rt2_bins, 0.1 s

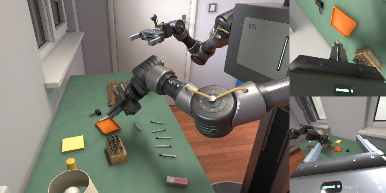R 412 -446 297, 81 58 -7, 59 -81 4, 110. L 620 -161 93, 61 -30 -73, -27 78 -56, 5. Camera 707 550 527, -27 -85 -45, -95 30 -1

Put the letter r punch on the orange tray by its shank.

0 128 128 128 128 128 128 0 128 124 124 142 121 103 254
